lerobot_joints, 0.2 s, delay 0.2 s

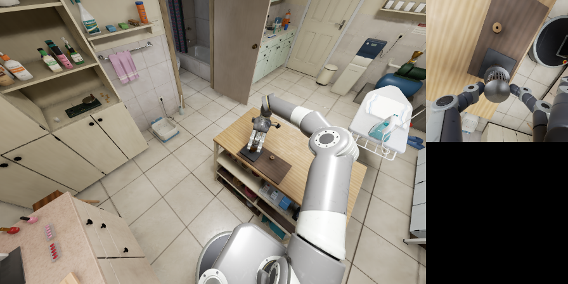R joints -6 67 48 62 -71 83 -167, 679 342 198, -1 -1 -100, -97 -24 1, 49, tips 0 -37 176, 30 124 157, 0 35 178, -30 125 157. Torso joints 918. Base. Camera 0 202 940, 49 37 -78, 60 -80 0
{"j1.pos": -6.3, "j2.pos": 67.1, "j3.pos": 48.1, "j4.pos": 61.6, "j5.pos": -70.6, "j6.pos": 82.5, "j7.pos": -166.8, "grip.pos": 32, "thumb_x.pos": 0.0, "thumb_y.pos": -37.4, "thumb_z.pos": 175.8, "index_x.pos": 30.3, "index_y.pos": 124.4, "index_z.pos": 157.4, "middle_x.pos": 0.0, "middle_y.pos": 35.2, "middle_z.pos": 177.9, "ring_x.pos": -30.3, "ring_y.pos": 124.7, "ring_z.pos": 156.8, "t1.pos": 917.7, "forward.pos": 0.0, "left.pos": 0.0, "turn_left.pos": 0.0}

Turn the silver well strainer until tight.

{"j1.pos": -6.5, "j2.pos": 66.9, "j3.pos": 47.3, "j4.pos": 61.6, "j5.pos": -69.2, "j6.pos": 81.9, "j7.pos": -154.1, "grip.pos": 20, "thumb_x.pos": 0.0, "thumb_y.pos": -24.9, "thumb_z.pos": 172.6, "index_x.pos": 30.3, "index_y.pos": 117.3, "index_z.pos": 162.8, "middle_x.pos": 0.0, "middle_y.pos": 16.3, "middle_z.pos": 172.6, "ring_x.pos": -30.3, "ring_y.pos": 115.3, "ring_z.pos": 163.7, "t1.pos": 917.9, "forward.pos": 0.0, "left.pos": 0.0, "turn_left.pos": 0.0}
